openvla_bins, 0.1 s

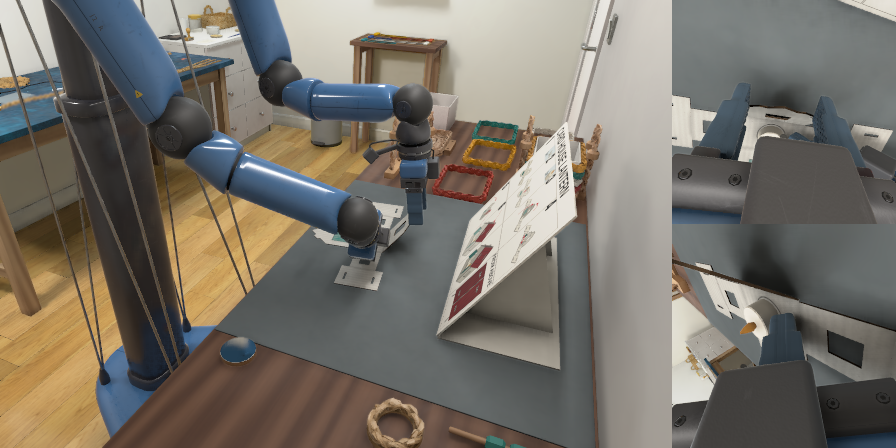R 74 41 1036, 17 21 96, -18 97 -18, 0. L 169 -27 1014, 12 88 46, -25 48 -84, 59. Base. Camera 568, 2 -87 -50

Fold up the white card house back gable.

128 128 128 128 128 128 0 119 124 128 128 128 128 152 128 128 128
